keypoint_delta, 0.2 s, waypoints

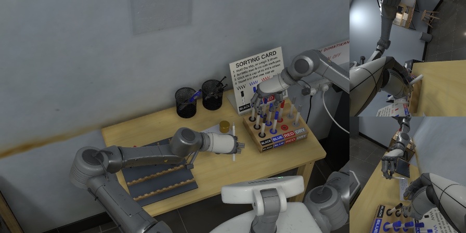R 284 1408 1179, 0 100 -2, -100 0 -1, 25, tips 15 30 134, 26 71 135, 7 71 135, -10 43 72. L 161 1497 1076, 37 75 55, -93 26 27, 4, tips 17 -42 133, 25 -63 135, 7 -62 135, -11 -40 65. Base. Camera 1602, -3 77 63, 100 3 0

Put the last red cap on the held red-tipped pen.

R493500497505500501496500501t499500500i500500500m500500500r500500500 L514531479517454540507464535t505475489i498513495m499514493r500500500 B500501500
